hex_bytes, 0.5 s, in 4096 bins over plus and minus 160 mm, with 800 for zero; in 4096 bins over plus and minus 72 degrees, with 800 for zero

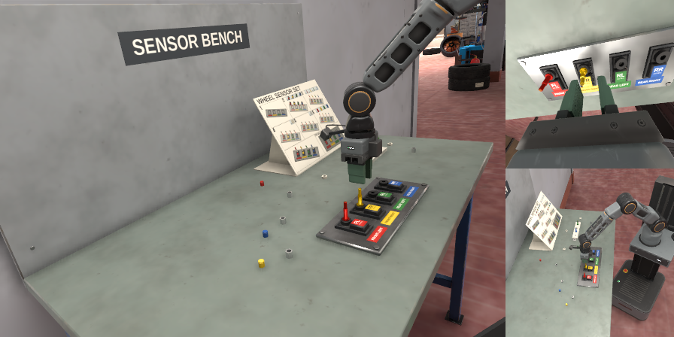R 224 333 767, 0 100 0, 64 0 77, 27. Base. Camera 435, -4 34 94, 99 13 0

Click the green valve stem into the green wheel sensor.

98ED5F780800800800B59800800800
